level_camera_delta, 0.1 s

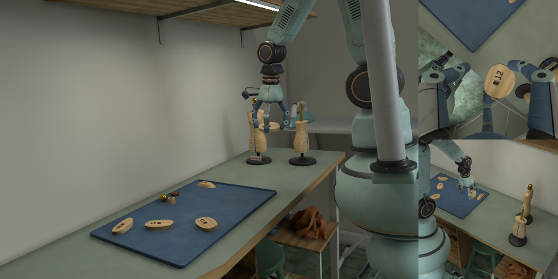R 194 186 1126, -8 99 8, 31 -6 95, 79, tips 0 -44 146, 43 22 146, -44 23 146. Base. Camera 419, -2 19 98, 100 9 0

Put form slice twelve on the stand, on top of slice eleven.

R525484540498528506485t500501500i493499499m508498499 B500500500
